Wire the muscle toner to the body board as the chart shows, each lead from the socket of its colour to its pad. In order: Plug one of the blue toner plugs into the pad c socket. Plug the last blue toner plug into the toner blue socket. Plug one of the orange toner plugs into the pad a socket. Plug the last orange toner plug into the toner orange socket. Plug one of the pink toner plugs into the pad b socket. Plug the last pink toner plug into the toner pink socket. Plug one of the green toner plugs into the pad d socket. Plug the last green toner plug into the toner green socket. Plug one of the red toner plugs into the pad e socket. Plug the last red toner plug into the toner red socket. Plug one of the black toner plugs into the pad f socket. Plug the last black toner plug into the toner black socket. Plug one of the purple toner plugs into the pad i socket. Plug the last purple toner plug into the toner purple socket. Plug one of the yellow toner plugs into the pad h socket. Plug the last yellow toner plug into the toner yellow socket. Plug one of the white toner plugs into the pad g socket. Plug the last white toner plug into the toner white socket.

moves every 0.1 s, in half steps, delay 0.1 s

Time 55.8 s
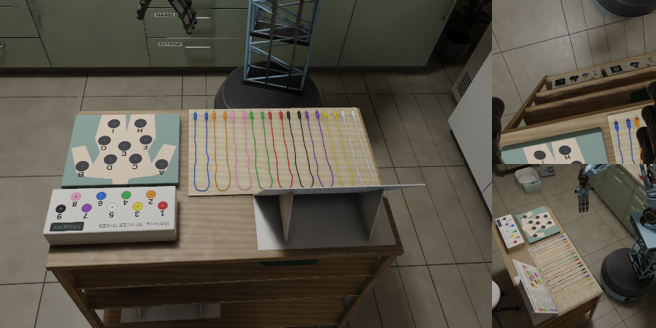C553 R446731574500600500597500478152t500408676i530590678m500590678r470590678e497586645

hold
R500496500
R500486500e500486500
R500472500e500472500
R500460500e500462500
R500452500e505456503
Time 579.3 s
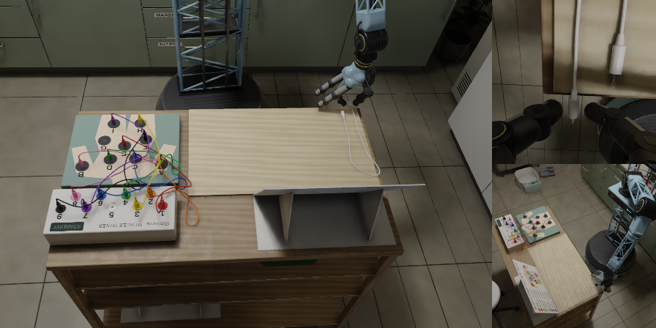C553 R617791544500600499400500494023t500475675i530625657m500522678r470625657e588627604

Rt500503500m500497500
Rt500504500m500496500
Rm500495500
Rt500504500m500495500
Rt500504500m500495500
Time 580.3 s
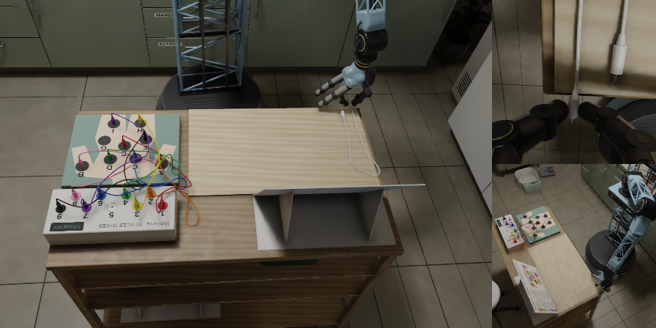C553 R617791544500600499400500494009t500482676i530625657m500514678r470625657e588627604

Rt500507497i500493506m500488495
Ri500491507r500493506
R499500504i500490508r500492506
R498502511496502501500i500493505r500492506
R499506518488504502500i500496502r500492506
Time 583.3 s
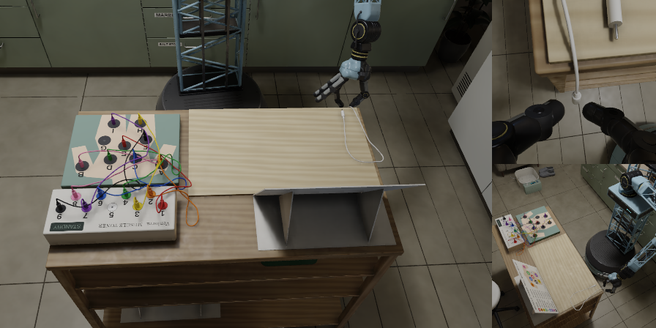C553 R618801551491590458401495510019t500477675i530622660m500520678r470621660e607647650

R500490490i500503497
R499496496r500503497
hold
R500498500
hold
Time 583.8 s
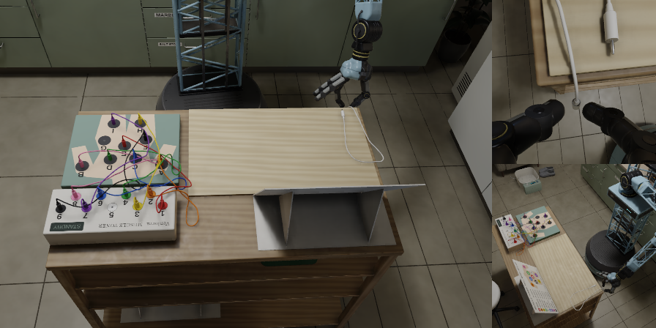C553 R618799550491590458401495510019t500477675i530625657m500520678r470625657e607647649

hold
R497504496496496503500
R495508493492494503500
R492514491490494504500
R492516489492494503500
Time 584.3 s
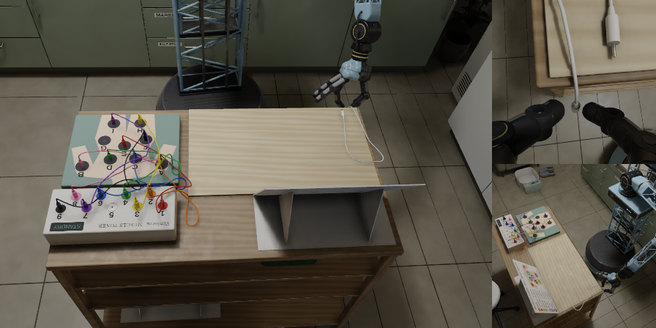C553 R617800549491589455400494508019t500477675i530625657m500520678r470625656e607649651

R494514491494496503500
R497508494
R498504498
hold
R500500500m500499500
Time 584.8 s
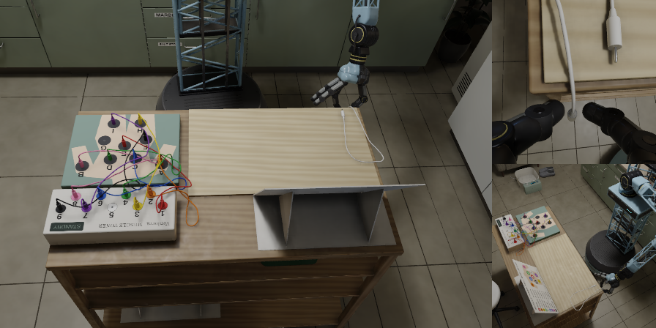C553 R616803547490587452400492506019t500477675i530625657m500520678r470625656e608654653

Rt500504500m500496500
hold
Rm500496500
Rt500504500m500496500
Rt500504500m500496500
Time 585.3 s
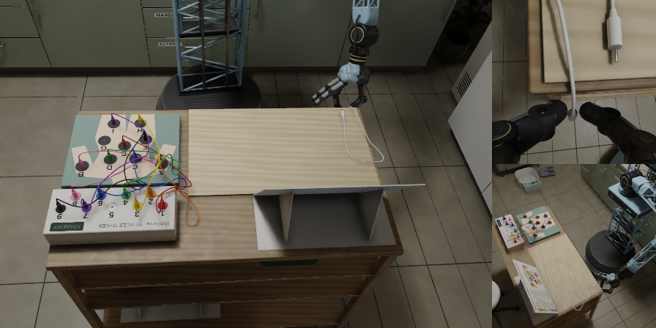C553 R616803547490587452400492506012t500481675i530625657m500516678r470625656e608654653

Rm500496500
Rt500504500m500496500
Rt500504500m500496500
Rm500495500
Rt500501499i500499501m500496498r500499501
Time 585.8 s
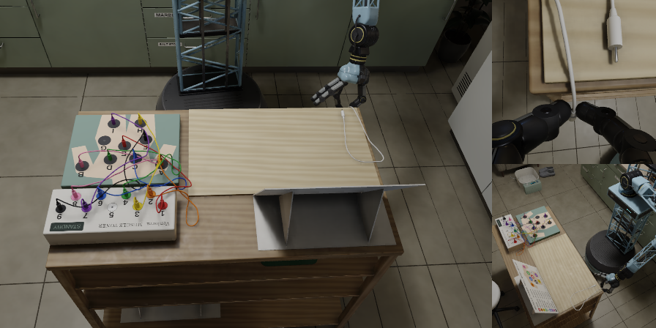C553 R616803547490587452400492506003t500485676i530625657m500512679r470625656e608654653

Rt500505498i500494505m500490496r500493506
Rt500507497i500493506m500488495
Ri500493506r500493506
Rt500508497i500492506r500492506
Ri500492506m500489495r500492506
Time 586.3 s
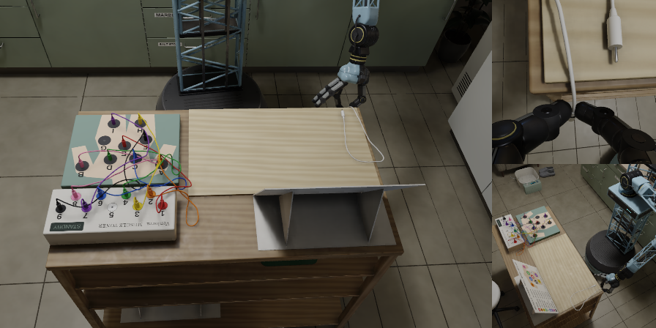C553 R616803547490587452400492506001t500485675i530617663m500510678r470617663e608654653

Ri500492506m500488495r500492506
Ri500492505r500492505
R500492500i500492505r500492505
R500482500i500492505r500492505
R498470502i500492505r500492504
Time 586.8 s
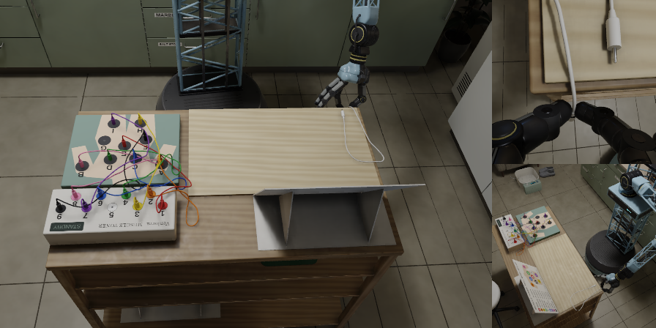C553 R616802547490587452400492506001t500485675i530607670m500510678r470606671e608654653

R498460502
R498446502
R496434503r500496502
R490422502
R484416501
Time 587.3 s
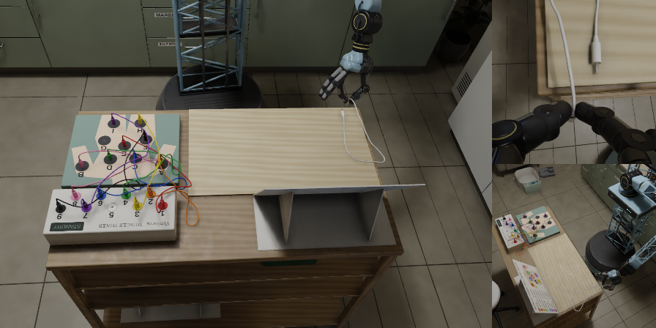C553 R615786548491587452400492505001t500485675i530600675m500510678r470597676e605639656

R473414496
R464414492
R455416487
R446420482
R436428478
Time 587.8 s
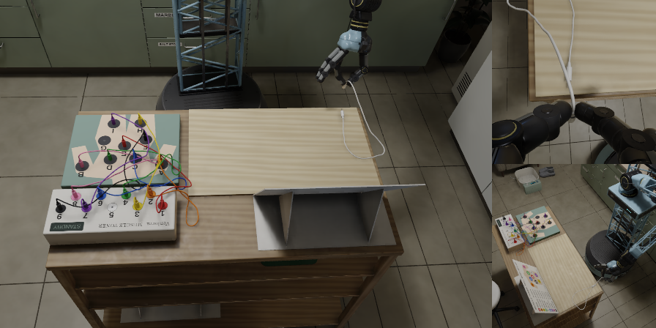C553 R607765546491587452400492505001t500485675i530600675m500510678r470596676e600621657

R427438477
R421450476498500500500
R415460473
R410472470496500501500
R406484469496500501500
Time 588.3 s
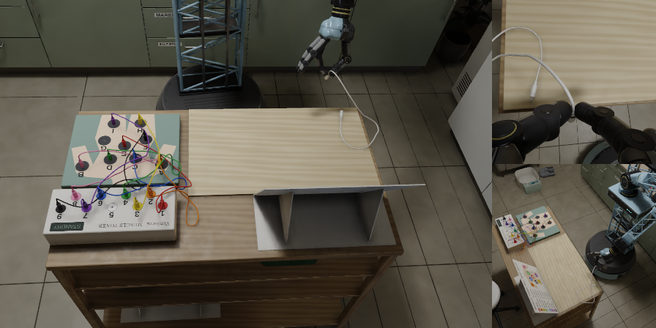C553 R583749539491586450400493505001t500485675i530600675m500510678r470596676e586598644

R402494469496500501500
R399498468496500501500
R400500470496500499500e441466410
R400500472496500499500e439472413
R402500471496498499500e439476415
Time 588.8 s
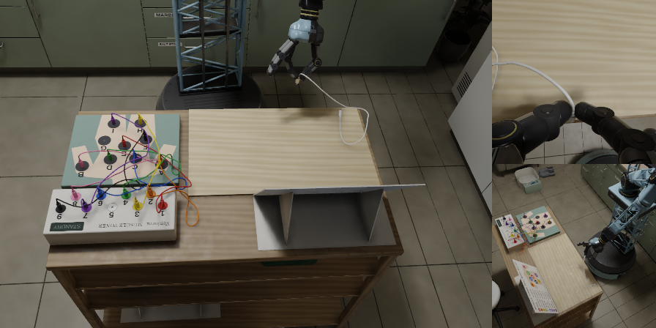C553 R556749530491584446400493505001t500485675i530600675m500510678r470596676e570588620

R404500469496498499500e438480417
R401500467496500501500e434484418
R398500468496500501500e430488420
R398500468496498499500e429492423
R398500470496498499500e427496425
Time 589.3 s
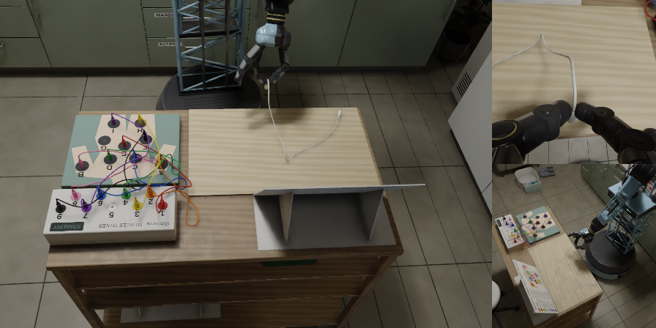C553 R528749522493581442400493503001t500485675i530600675m500510678r470596676e552584598

R398500468496500499500e426498429
R398500468496498499500e424502433
R398500468496498499500
R398500470494500499500
R396500470494500499500
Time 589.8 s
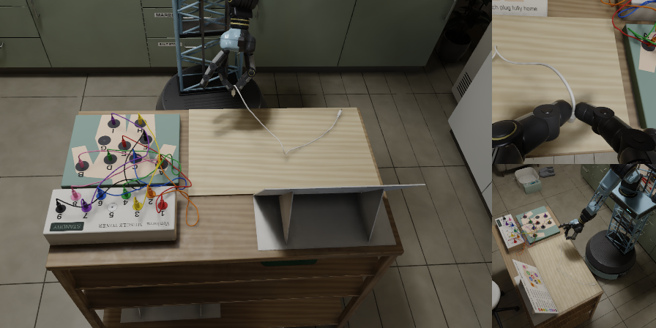C553 R500749513494579439400494503001t500485675i530600675m500510678r470596676e531585581

R398500468496498499500e423510450
R398500468496498499500e426512453
R398500468496498501500
R398500468494500501500
R398500470494500499500
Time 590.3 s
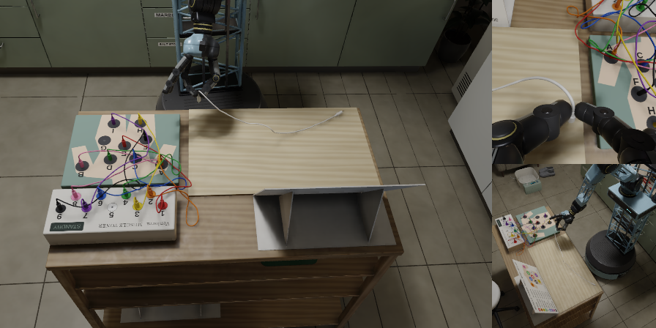C553 R475749506495576436400494501001t500485675i530600675m500510678r470596676e513587571

R400500470496498499500e418516469
R398500468496498499500e422518472
R398500468494500499500e421518476
R398500468494500499500e421520478
R398500470496498501500e422520482
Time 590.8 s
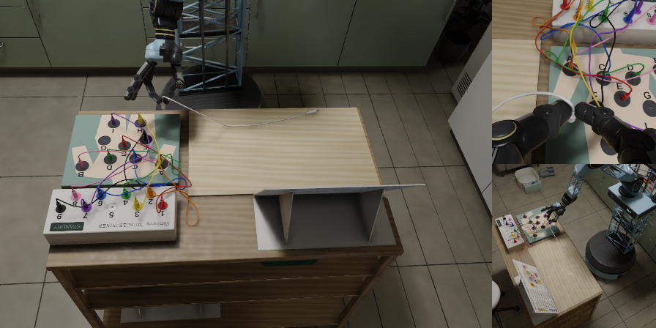C553 R444749496496573431400495501001t500485675i530600675m500510678r470596676e487592562

R398500468496498501500e422520484
R400500470494500499500e425524486
R402502469494500499500e429528487
R410510472496498501500e435532486
R419518477496498501500e443538483
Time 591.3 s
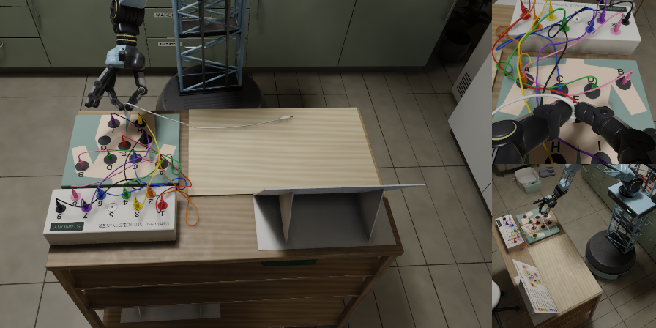C553 R417750488497570429400495499001t500485675i530600675m500510678r470596676e467599558

R430526479e450542480
R440534481e456548479
R455540485498500500500e464548479
R466544491e472548480
R477538494498502500500e481540483
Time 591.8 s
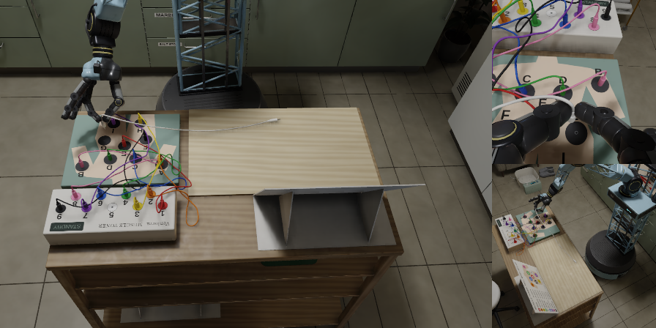C553 R403759484498569427400495498001t500485675i530600675m500510678r470596676e457608554

R485532494e488532486
R489524498e492526489
R492518499e495520493
R496510501e497510496
Re500504498
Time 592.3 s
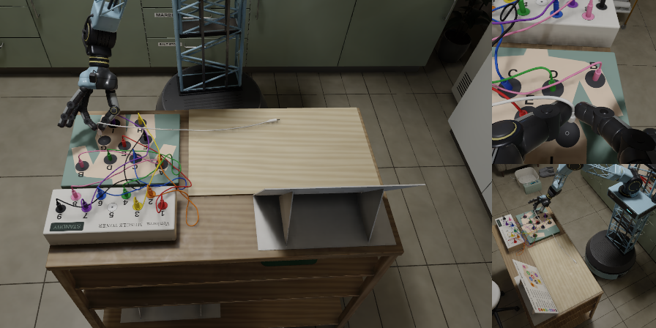C553 R399766483497568427400495499001t500486675i530600675m500510678r470596676e453617550

hold
hold
R501504504
R501512508500498498500
R500520512
R500526514500498498500
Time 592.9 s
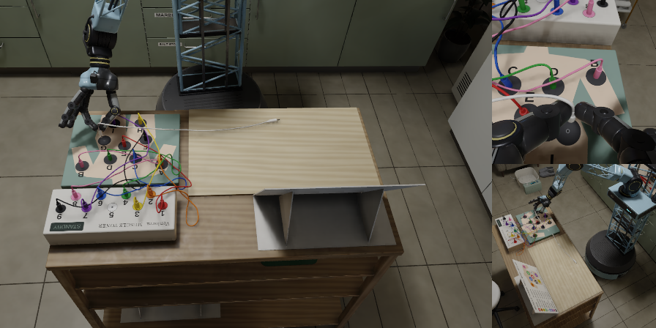C553 R399768484498568427400496499001t500486675i530600675m500510678r470596676e452618550

R502524510
R501520506500498500500
R500518502
R500516500
R500512500
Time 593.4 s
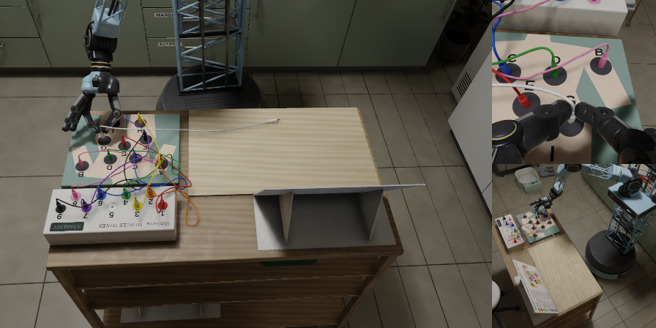C553 R399774486500568427400496497001t500486675i530600675m500510678r470596676e449624548

R500508502
hold
hold
hold
R500504500
R500508500500502500500e507508495
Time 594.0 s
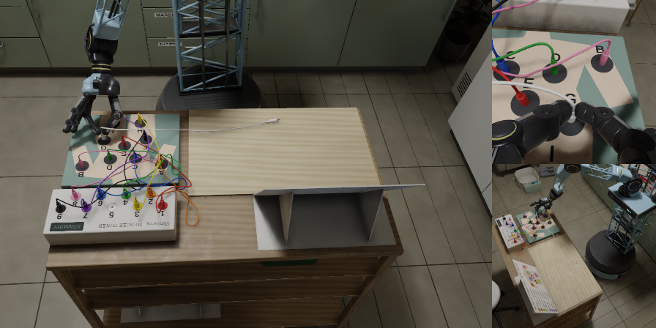C553 R399775486500568427400496497001t500486675i530600675m500510678r470596676e449625548

R500512500e507512493
R502516500
R500516500
R500520502
R502524500
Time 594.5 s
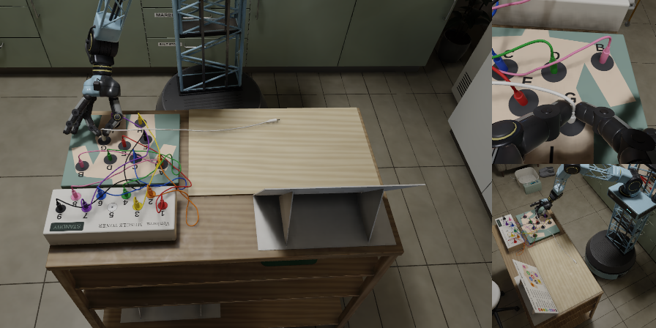C553 R399777486499567426400496498001t500486675i530600675m500510678r470596676e449627547

R502526500
R500522502
hold
R500524502
hold
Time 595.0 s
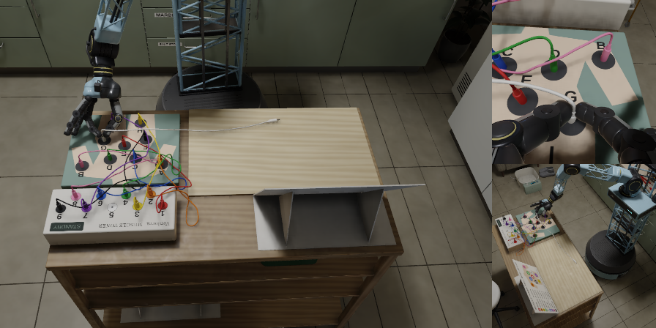C553 R399779486499567426400496498001t500486675i530600675m500510678r470596676e449628547

hold
R500512500
R500502502r500499500
R500500500t500503499i500506496m500493497r500507496
Rt500497500i500513492m500503499r500517491
Rt500492501i500522484m500509500r500522487
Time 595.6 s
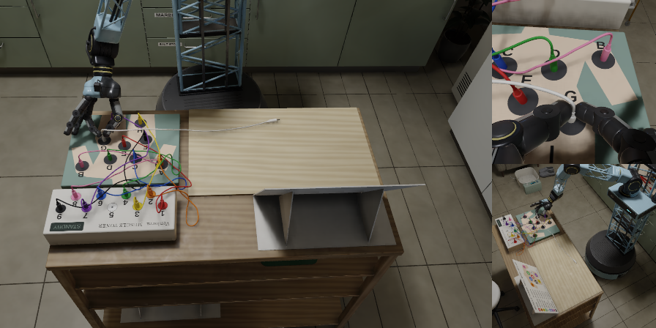C553 R399778486499568426400496498001t500485675i530602673m500510678r470598675e449627547

Rt500492501i500520486m500511501r500519488
Rt500492501m500509501r500511491
Rt500496500i500506495m500504500r500509492
Rt500499500r500505496
Rr500503497
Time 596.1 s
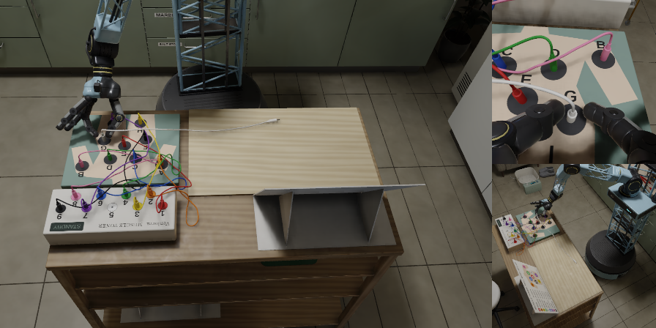C553 R399779486499568427400496498021t500477676i530624658m500521678r470619662e449627547

Rr500505496
Rr500503497
hold
hold
R501494508
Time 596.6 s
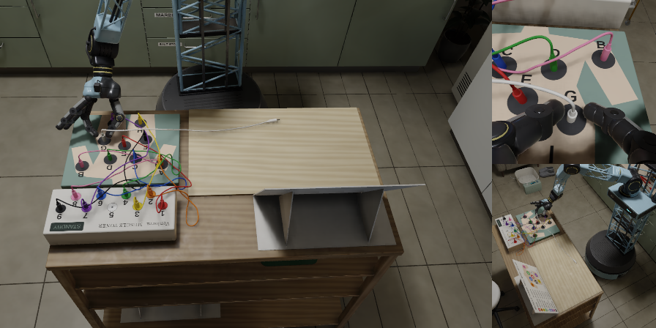C553 R399779486499568427400496498020t500477676i530624657m500521678r470624657e449627547

R501486516
R502470524e508472509
R503454528e510458515
R510436523e512438524
R515422516e519426531
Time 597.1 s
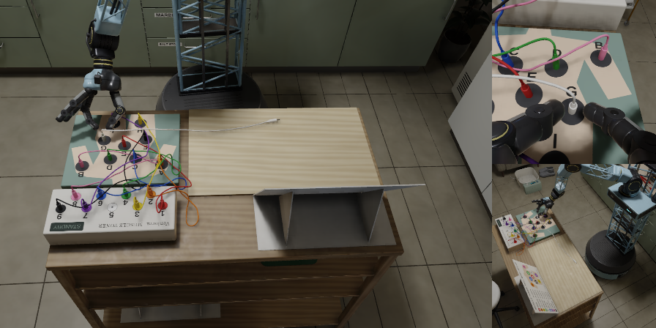C553 R400771491499568427400496498020t500477676i530624657m500521678r470625657e451618551

R518416509e524422535
R517418505e522426537
R511436502e517442532
R508460501
R506482499
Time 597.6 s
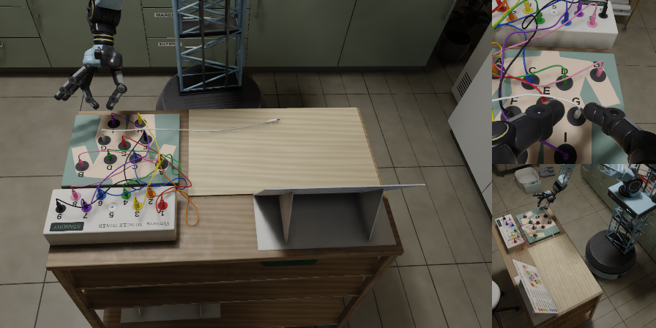C553 R404752493499568427400496498020t500477676i530624657m500521678r470625657e456602558

R502494500
hold
hold
hold
Rt500490504m500510504
Rt500469508m500532507
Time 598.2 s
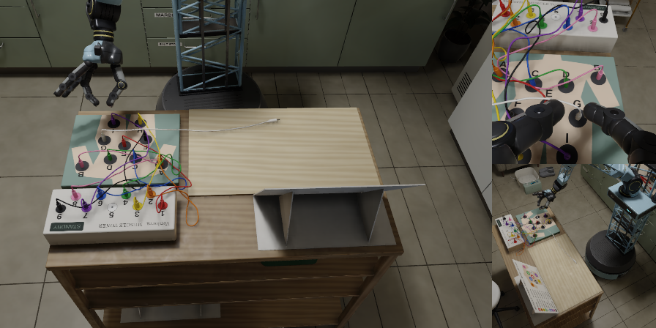C553 R404749493499568427400496498020t500477676i530624657m500521678r470625657e457600559

Rt500443504m500555504
Rt500440497m500557497
Rt500457494m500541493
Rt500477494m500521494
Rt500487495
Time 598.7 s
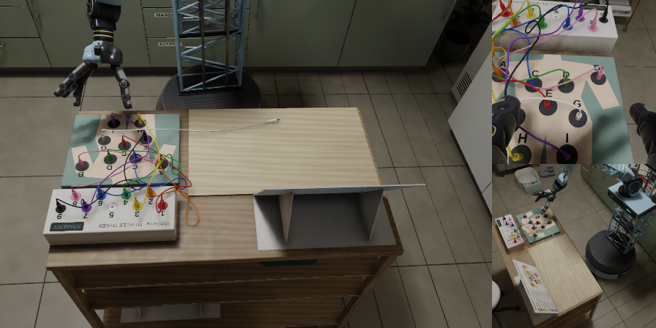C553 R404749493499568427400496498147t500415679i530624657m500585680r470625657e457600559

Rt500493497
Rt500498498m500499499
R508500501502502500500t500504499m500495500
R519500503504504499500t500508500m500492500
R531498505504508499500t500510500m500490500
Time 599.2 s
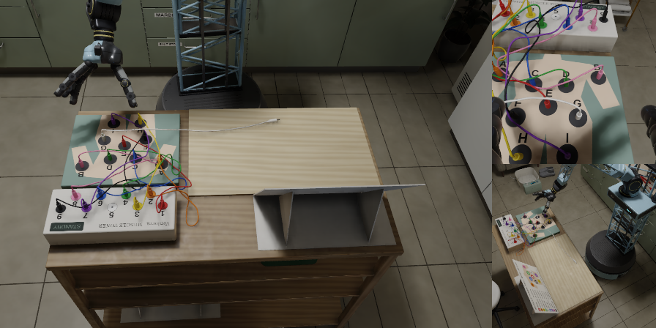C553 R406749493499569427400497499152t500411676i530624657m500586678r470625657e458599560

R542498507506512497500t500511500m500490500
R556498509506510497500t500509499m500490499
R567498511506508499500t500507499m500490499e561484502
R579500513506510499500t500506499m500489499
R587498514506512501500t500506500m500489500
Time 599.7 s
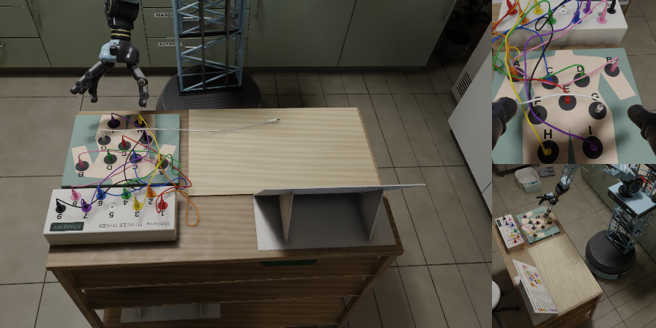C553 R420749496494572431400499508122t500424676i530624657m500570678r470625657e472594561

R592498515508516499500t500507500m500489501
R592498515510518498500t500508500m500488501e592478517
R592498515512520498500t500509500m500488500e597480521
R594500515512520498500t500509500m500488500e595482525
R591500513512522498500t500509500m500489496e596484529
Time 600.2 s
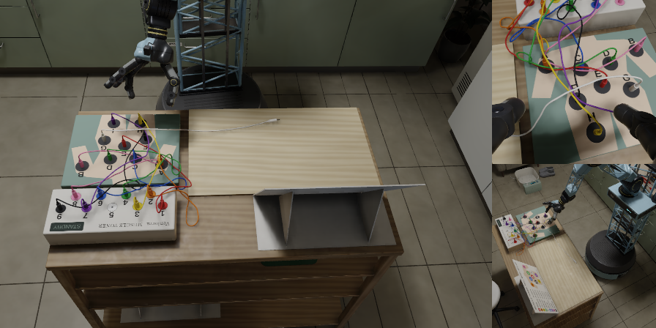C553 R445749500485578439403499524095t500434676i530624657m500553678r470625657e496588566

R591498511513524496500t500509500m500489491e597488533
R591500513513524496500t500509500m500489486e595492533
R591504513514524498500t500509500m500490486e592498532
R587508512513524496500t500509499m500490490e590506530
R585512510513524496500t500510494m500490495e586512529
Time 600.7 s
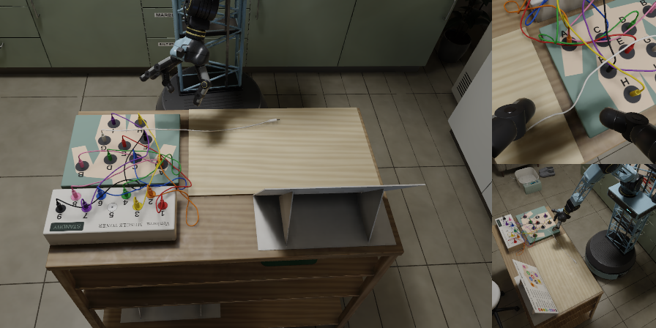C553 R470750504476585453411499545065t500446676i530624657m500535663r470625657e521587574

R583516511513524496500t500511490m500490499e577516524
R583518511513524494500t500511486m500495500
R581522509513526492500t500511486m500495500
R579526509513526490500t500510491m500496500
R577526512510524488500t500508495
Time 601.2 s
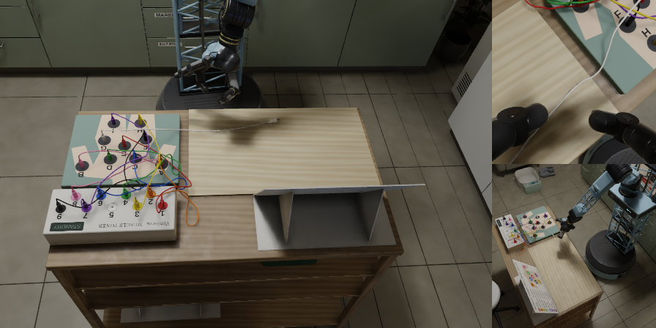C553 R490754507472591468422498563040t500462663i530624657m500525660r470625657e537591578

R575526512510524486500t500507499e516514499
R575526512510524484500t500506500e507512493
R575526510510524484500t500506501e505512491
R577526512508524485500t500501500m500498499e502512489
R575526512508526485500t500503499i500497503m500494497r500496503e500514488
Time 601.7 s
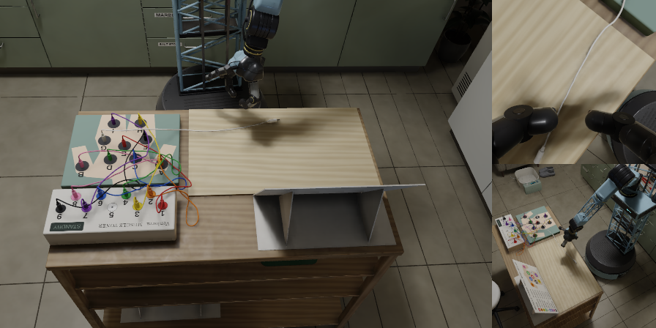C553 R511762511479596483440501580026t500472658i530624657m500522660r470625657e543595578

R571526511509526482500t500502500i500501500m500500499r500501500e495514485
R566526509509526482500t500501500i500501500m500499500r500501500
R558524509509524482500t500502501m500503502e497518484
R550526508507522483500t500502500e495518481
R539526506506520485500
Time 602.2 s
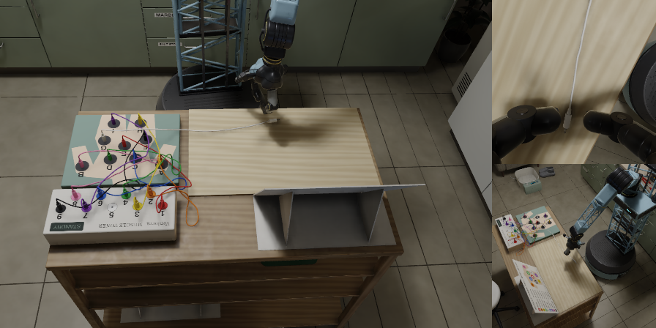C553 R531769514490599495461501592022t500474658i530624658m500520659r470625656e545600576

R529524503506516489500m500501500r500501499
R521524503505510491500r500502498
R512526502503504493500
R509524503
R509522503r500503497
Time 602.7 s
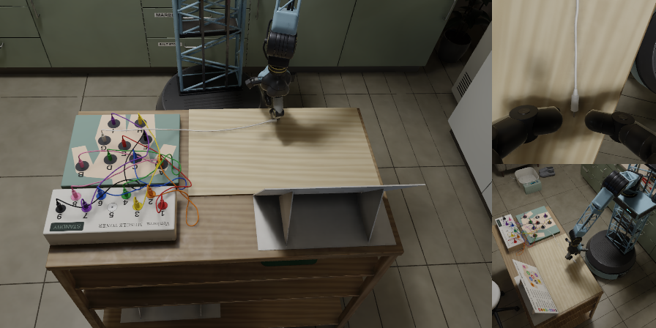C553 R539777515499600500474500597022t500476658i530624657m500521660r470623659e544606570

R509522503
R506520501
R506516501
R504512501
R502508502
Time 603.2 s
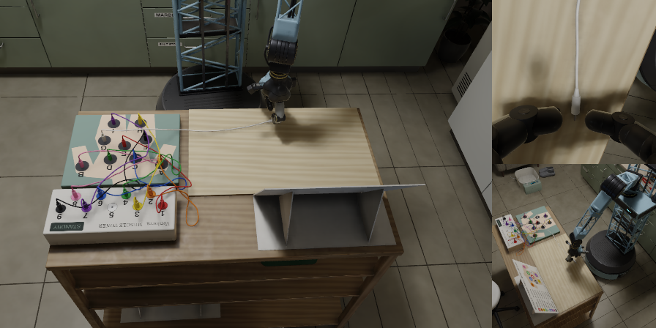C553 R541782516500600500474500596022t500476658i530624657m500521660r470623659e545610568

R500506500
hold
hold
hold
R500508502
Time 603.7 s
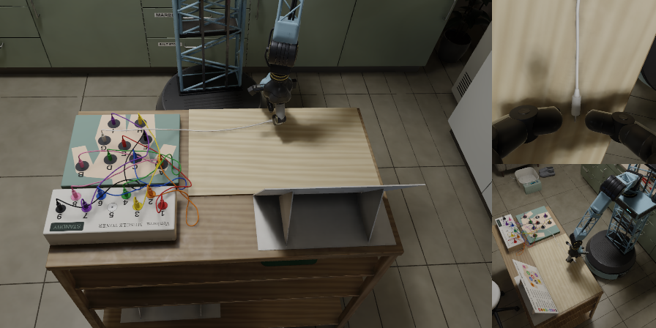C553 R542783516500600500474500596022t500476658i530624657m500521660r470623659e545611567

R503516504
R503526506500500498500
R503532506500498498500
R501530506
R503524504
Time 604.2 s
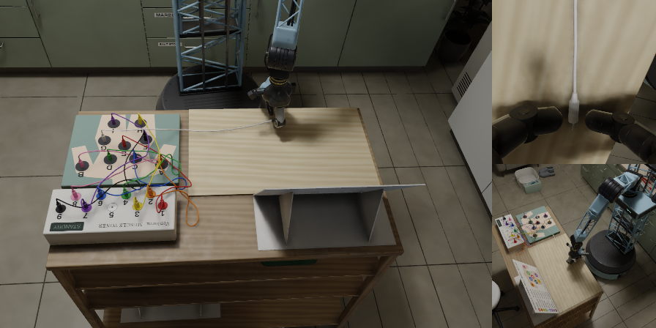C553 R542790517500600500473500596022t500476658i530624657m500521660r470622659e545615564

R502514502
R500508500
R500504500
hold
R500500500t500502500m500498500r500502498
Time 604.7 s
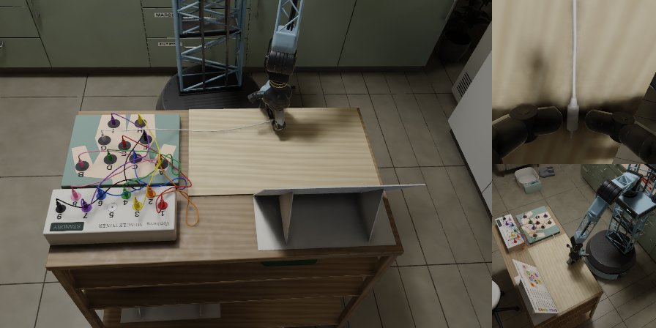C553 R543792517500600500473500596022t500476658i530624657m500521660r470622659e544617563

Rt500505500m500495500
hold
Rt500504500m500495500
Rt500504500m500495500
Rm500495500
Rt500504500m500495500
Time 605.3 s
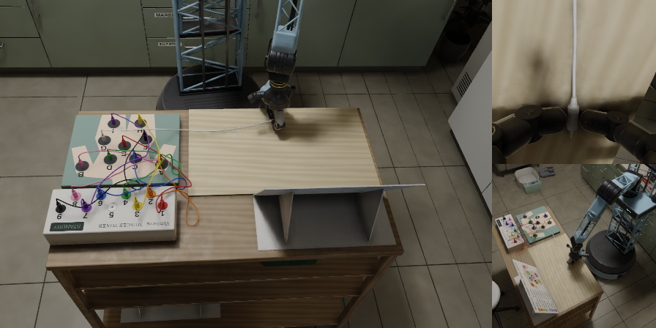C553 R543792517500600500473500596011t500481658i530624657m500515660r470621660e544617563

Rt500504500m500495500
Rt500500499m500499499
Rt500501498i500496504m500496497r500501499
Ri500493506r500496503
R500496500t500503498i500493506m500494497r500494505
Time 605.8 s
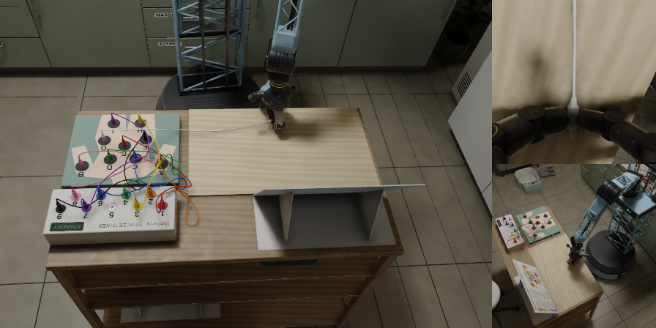C553 R543792517500600500473500596006t500483658i530624657m500512660r470621660e544617563

R500492500i500492506m500495498r500494505
R500486500i500492506r500497503
R500482500i500492506r500497502
R500480500i500492505
R500480500i500493505
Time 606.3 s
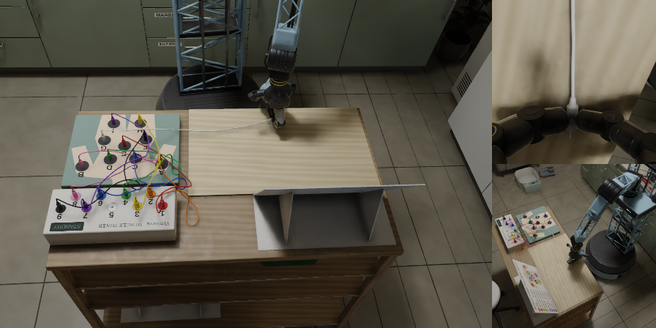C553 R543790517500600500473500596005t500483658i530612667m500511660r470612667e544615564

R498484500
R498490500i500495503
Ri500499500r500503498
R500498500
Ri500499500
